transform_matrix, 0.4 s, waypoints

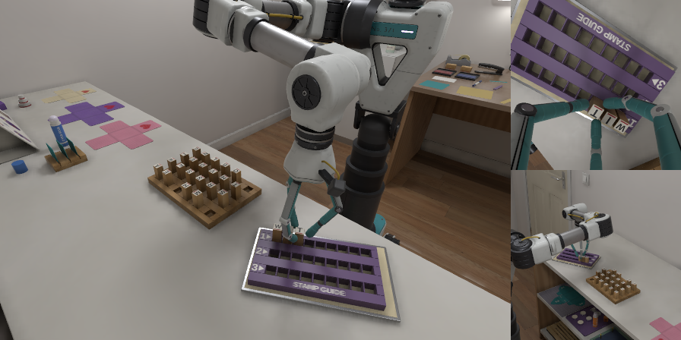R 570 40 56, -1 -2 -100, 44 -90 2, 25, tips 0 -18 199, 16 9 200, -17 10 200. Base. Camera 950 221 477, -66 -51 -56, -61 79 0
matrix: 0.898 0.440 -0.008 0.570 0.439 -0.898 -0.021 0.040 -0.016 0.016 -1.000 0.056; gripper: 0.025; thumb: 0.000 -0.018 0.199; index: 0.016 0.009 0.200; middle: -0.017 0.010 0.200
base: 0.000 0.000 0.000

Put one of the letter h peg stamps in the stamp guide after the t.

matrix: 0.873 0.487 -0.010 0.571 0.487 -0.873 -0.026 0.034 -0.022 0.017 -1.000 0.082; gripper: 0.027; thumb: 0.000 -0.019 0.199; index: 0.017 0.009 0.199; middle: -0.018 0.010 0.199
